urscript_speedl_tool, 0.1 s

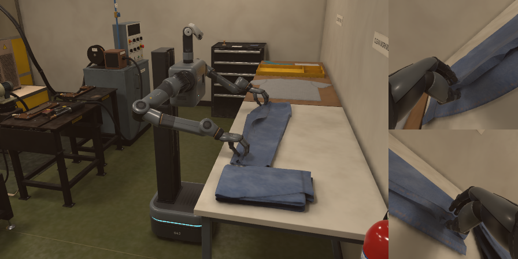R 223 729 1487, 42 90 -11, 87 -43 -25, 23, tips 17 27 124, 25 67 124, 6 67 124, -14 67 121. L 479 728 2283, 37 91 -20, -80 42 42, 23, tips 17 -27 124, 25 -67 125, 6 -67 125, -14 -67 121. Base. Camera 1590, -1 37 93, 100 2 0

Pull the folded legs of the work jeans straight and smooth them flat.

speedl(in_tool([0.000, -0.009, 0.001, 0.33, 0.01, 0.01]), a=5) # right
rq_move(176) # right
set_thumb([0.000, 0.000, 0.000]) # right
set_index([-0.004, 0.011, 0.000]) # right
set_middle([0.000, 0.000, 0.000]) # right
set_ring([-0.001, 0.011, 0.000]) # right
speedl(in_tool([0.003, 0.010, 0.001, -0.31, 0.02, -0.01]), a=5) # left
rq_move(180) # left
set_thumb([0.000, 0.012, 0.000]) # left
set_index([-0.003, -0.016, 0.000]) # left
set_middle([0.000, -0.015, -0.001]) # left
set_ring([0.000, 0.000, 0.000]) # left
set_base([0.000, 0.000, 0.00])
